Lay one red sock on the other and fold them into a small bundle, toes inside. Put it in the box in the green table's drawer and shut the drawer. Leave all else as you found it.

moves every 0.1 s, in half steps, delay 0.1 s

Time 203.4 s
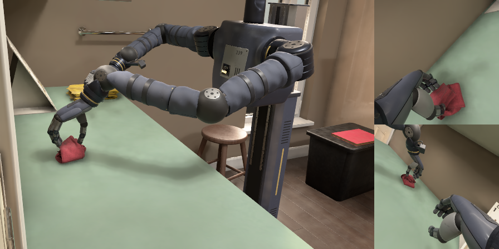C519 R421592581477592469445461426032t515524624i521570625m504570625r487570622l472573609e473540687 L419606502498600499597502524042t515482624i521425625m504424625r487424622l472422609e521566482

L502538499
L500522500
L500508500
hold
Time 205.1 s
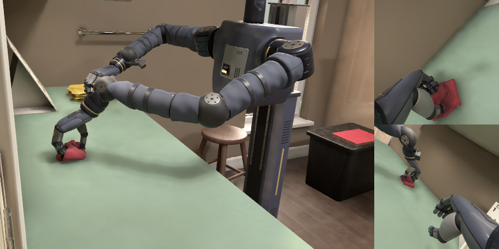C519 R421591581477592469445461426032t515524624i521570625m504570625r487570622l472573609e473540687 L419612502498600499597502524028t515481624i521437626m504439626r487439622l472438609e521569483

Li500506500m500506499r500506500l500505500
Li500506500m500507499r500506500l500505500
Li500506499m500506499r500506499l501505500
Li500507500m500506500r500506499l501506500
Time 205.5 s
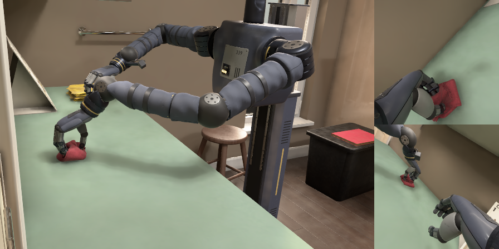C519 R421591581477592469445461426032t515524624i521570625m504570625r487570622l472573609e473540687 L419612502498600499597502524021t515481624i521443626m504446626r487446622l472445609e521569483

Li500506500m500506500r500506500l500506500
L502508499i500507499m500506500r500505500
Lt501490499i500506498m501503498
L502510499t502478496i499511496m501505497
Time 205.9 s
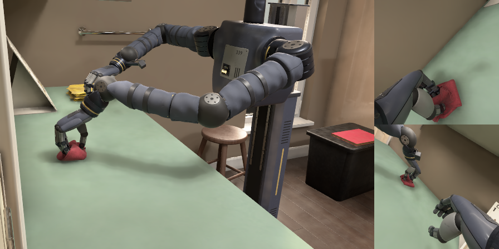C519 R421591581477592469445461426032t515524624i521570625m504570625r487570622l472573609e473540687 L419611502498600499597502524015t515480624i521450626m504451626r487452622l472450609e521569483

Lt503468492i498515494m501507496
Lt503468490i498515493m501508496
Lt503469489i497516492m501510496
Lt503469489
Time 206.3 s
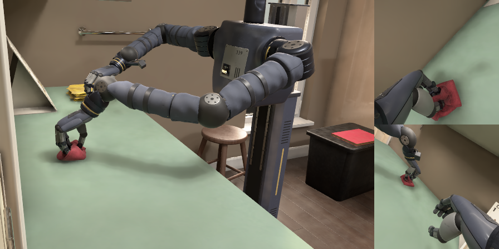C519 R421591581477592469445461426032t515524624i521570625m504570625r487570622l472573609e473540687 L419612502498600499597502524006t515473624i522452625m506452625r487452622l472451609e521569483

Lt503469489
hold
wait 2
L499488498
L499474498
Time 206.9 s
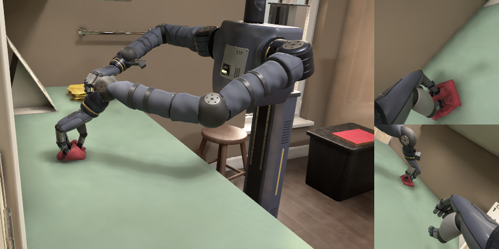C519 R421591581477592469445461426032t515524624i521570625m504570625r487570622l472573609e473540687 L419611502498600499597502524006t515473624i521452625m508453626r487452622l472451609e521568483

L499464498
L502462499t503469489
L502472499
hold
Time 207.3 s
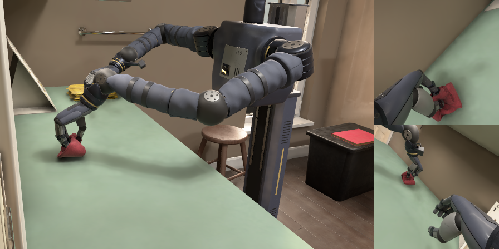C519 R421591581477592469445461426032t515524624i521570625m504570625r487570622l472573609e473540687 L419604501498600499597502524006t515473624i521452625m508452626r487452622l472451609e520566482

hold
hold
hold
hold
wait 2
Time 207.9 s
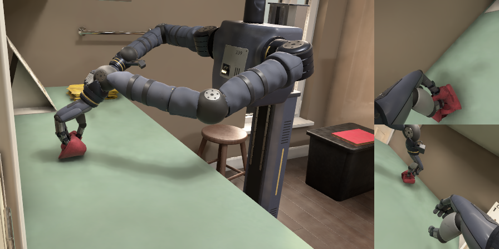C519 R421592581477592469445461426032t515524624i521570625m504570625r487570622l472573609e473540687 L419604501498600499597502524006t515473624i521452625m508452626r487452622l472451609e520565482

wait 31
L500486500
L501468502
L503448503
L511440507
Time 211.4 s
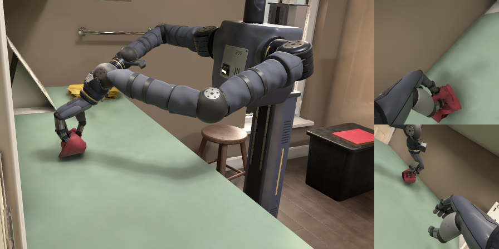C519 R421592581477592469445461426032t515524624i521570625m504570625r487570622l472573609e473540687 L419600502498600499597502524006t515473624i521452625m508452626r487452622l472451609e520563482

L532450523
L553466539e518498475
L569484552e524506472
L576492557
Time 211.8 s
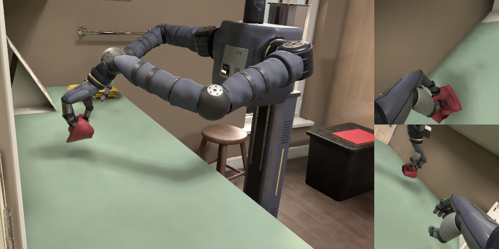C519 R421592581477592469445461426032t515524624i521570625m504570625r487570622l472573609e473540687 L427590507498600499597503524006t515473624i521452625m508452626r487452622l472451609e523562477

L574496555
L566498549
L550500539
L534500526
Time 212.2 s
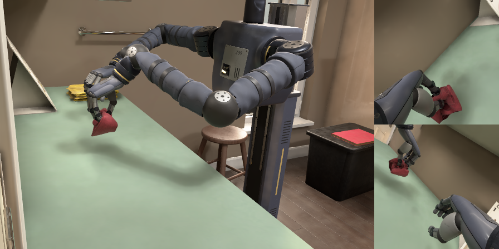C519 R421591581477592469445461426032t515524624i521570625m504570625r487570622l472573609e473540687 L442589518497600499597503524006t515473624i521452625m508452626r487452622l472451609e527566474

L517500512
hold
L500500500
hold
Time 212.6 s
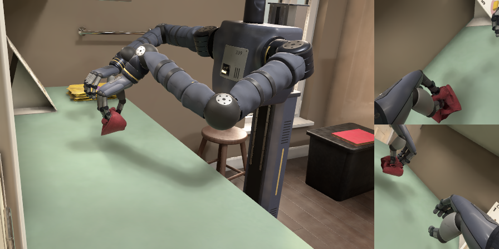C519 R421592581477592469445461426032t515524624i521570625m504570625r487570622l472573609e473540687 L445589521498600499597502524006t515473624i521452625m508452626r487452622l472451609e527566474

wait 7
B500500499
B500500496
B500500493
B499500490
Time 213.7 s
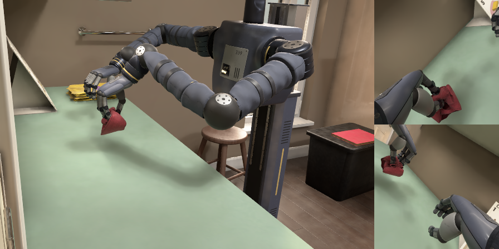C519 R421591582476592469445461426032t515524624i521570625m504570625r487570622l472573609e474540688 L445589521498600499597502523006t515473624i521452625m508452626r487452622l472451609e526566475

B499500488
B499500486
B499500484
B499500483
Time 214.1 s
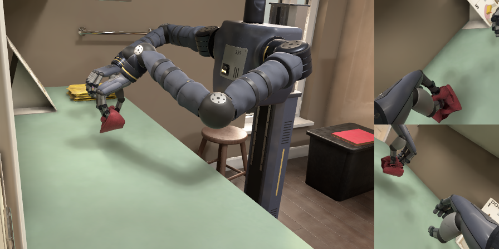C519 R421591587475592470442461428032t515524624i521570625m504570625r487570622l472573609e479540692 L443589526498600499598502520006t515473624i521452625m508452626r487452622l472451609e522566477

B500500483
B500500483
B499500483
B499500484
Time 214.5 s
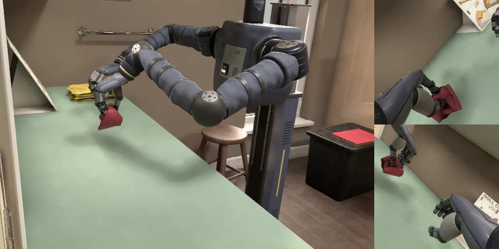C519 R422592595474592471438461431032t515524624i521570625m504570625r487570622l472573609e484540697 L440589533498600500599502515006t516473624i521452625m508452626r487452622l472451609e517566479

B499500486
B499500487
B499500489
B500500491
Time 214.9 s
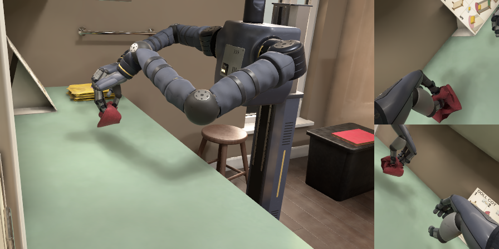C519 R423592601473592473436461434032t515524624i521570625m504570625r487570622l472573609e489540700 L439589538498600500599502511006t516473624i521452625m508452626r487452622l472451609e513566482

B500500493
hold
B499500497
B499500489
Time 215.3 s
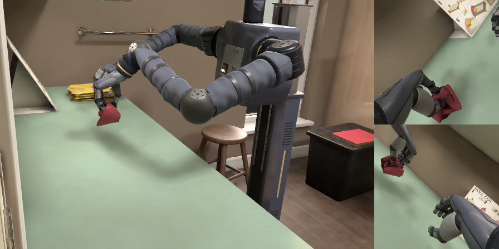C519 R423592604472592473434461435032t515524624i521570625m504570625r487570622l472573609e491540701 L438589541498600500600502509005t516473624i521452625m508452626r487452622l472451609e512566483

B499500474
R500500503 L500500503 B498500458
L499500506 B497500446
R501500504 L501498504500502500500 B497500436
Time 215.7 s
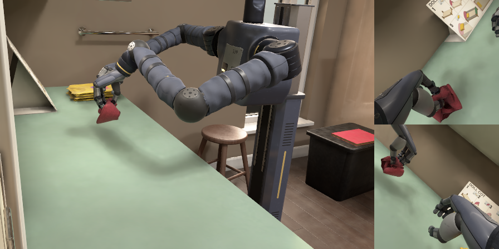C519 R426592617470592476429461441032t515524624i521570625m504570625r487570622l472573609e505540709 L435589553498600500600502500005t516472624i521452625m508452626r487452622l472451609e502566490

R503498503 L501498502i498517492 B497500430
B496500427
B496500428
Lt501469489 B496500431
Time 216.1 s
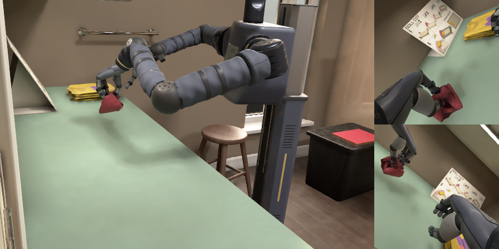C519 R437592647466592482418461457032t515524624i521570625m504570625r487570622l472573609e535540721 L433589582498600500598502479005t517472624i522451625m508452626r487452622l472451609e485566507

R502500499 B497500438
B497500449
B498500463
R499500496 L500500497 B499500478
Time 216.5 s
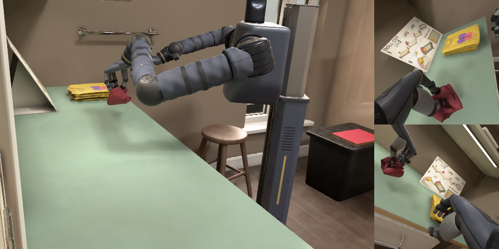C519 R452592669463592488412461472032t515524624i521570625m504570625r487570622l472573609e558540725 L436589606498600501593502462005t518472625i522451625m508452626r487452622l472451609e475566521

hold
R496500495 L498500494
L499500496
hold
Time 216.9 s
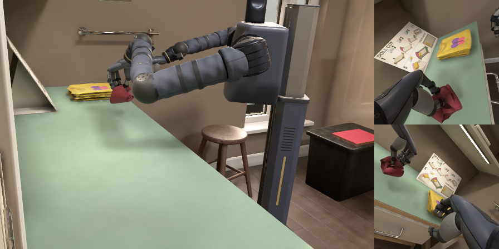C519 R453592671463592489412461474032t515524624i521570625m504570625r487570622l472573609e559540725 L436589609498600501592502460005t518472625i522451625m508452626r487452622l472451609e474566522

hold
hold
hold
hold
hold
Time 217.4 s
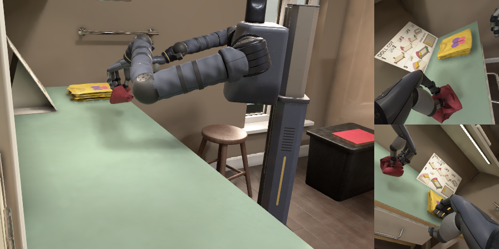C519 R453592671463592489412461474032t515524624i521570625m504570625r487570622l472573609e559540725 L436589609498600501592502460005t518472625i522451625m508452626r487452622l472451609e474566522

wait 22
R505514493498498507500
R511530488494496515500
R516536484493496516500
R514532486493496514500
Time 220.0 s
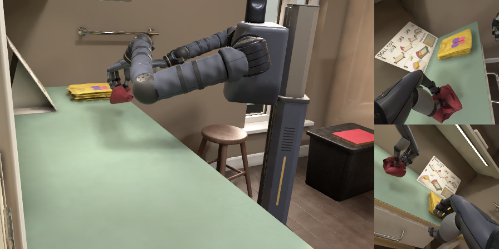C519 R455596669456589486415453474032t515524624i521570625m504570625r487570622l472573609e560540725 L436589609498600501592502460005t518472625i522451625m508452626r487452622l472451609e474566522

R513530487495496512500
R513530487496496514500
R513530487494496515500
R513530487493496514500
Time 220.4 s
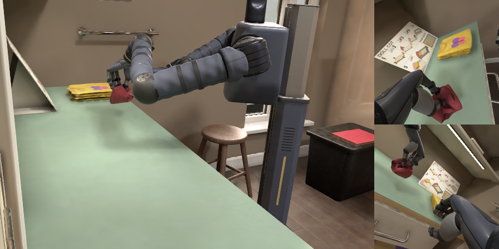C519 R457603666448583481421445473032t515524624i521570625m504570625r487570622l472573609e559542725 L436589609498600501592502460005t518472625i522451625m508452626r487452622l472451609e474566522

R511530485493496514500
R516540482493494519500
R521552475490492526500
R524558472487492529500
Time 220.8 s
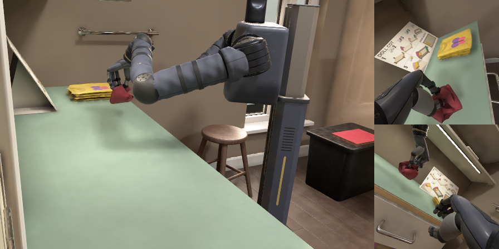C519 R460611662438574475431433474032t515524624i521570625m504570625r487570622l472573609e555547725 L436589609498600501592502460005t518472625i522451625m508452626r487452622l472451609e474566522

R526568468487492531500
R532586463485488538500e440588474
R532592458482488541500
R519578461484488537500
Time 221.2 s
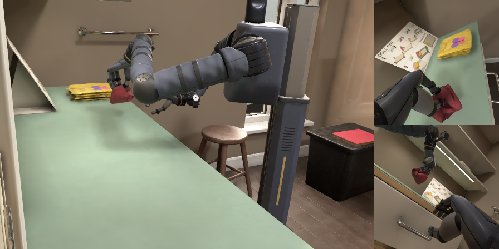C519 R466627654423552462453414478032t515523624i521570625m504570625r487570622l472573609e544564720 L436589609498600501592502460005t518472625i522451625m508452626r487452622l472451609e474566522

R502558467489492525500
R484538474
R474526478
R468520480
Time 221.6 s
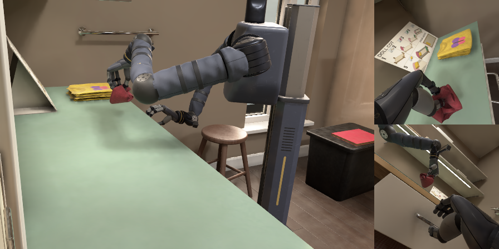C519 R464637648420541457464409481032t515523624i521570625m504570625r487570622l472573609e537577712 L436589609498600501592502460005t518472625i522451625m508452626r487452622l472451609e474566522

R466516481
R467514486
R475512489t500505500i500496500m500495500r500494500l500495500
R488506492
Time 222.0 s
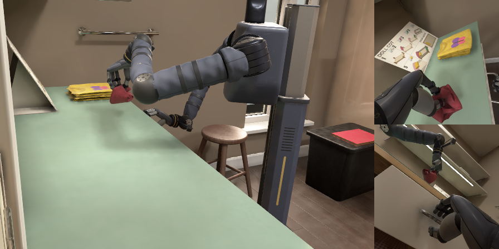C519 R457640645420541457464409481030t515524624i521569625m504569625r487569622l472572609e533581708 L436589609498600501592502460005t518472625i522451625m508452626r487452622l472451609e474566522

Ri500496500m500495500r500494500l500495500
R500498500t500504500i500496500m500495500r500494500l501494500
Ri500496500m500495500r500494500l501494500
Rt500503500i500496500m500495500r500494500l500494500
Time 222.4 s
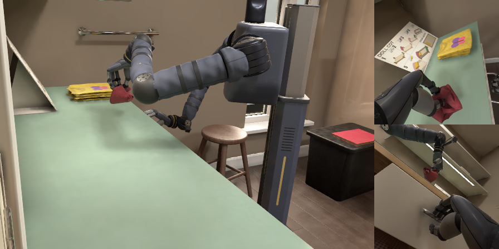C519 R457640644420541457463409481018t515530624i521564625m504562625r487561622l473564610e533581708 L436589609498600501592502460005t518472625i522451625m508452626r487452622l472451609e474566522

Rt500503500i500496500m500495500r500494500l500494500
Rt500504500i500496500m500495500r500494500l500494500
Rt500504500i500496500m500495500r500494499l500494500
Rt500504500i500495500m500495500l500495500
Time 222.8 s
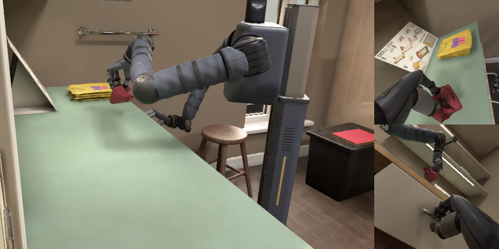C519 R457640644420541457463409481008t515534624i521559625m504556626r487553622l472556610e533581708 L436589609498600501592502460005t518472625i522451625m508452626r487452622l472451609e474566522

Rt500504500i500495500m500494500l500499500
Rt500504500i500495500m500496500r500499500
Rt500504500i500495500
Rt500505500i500496500
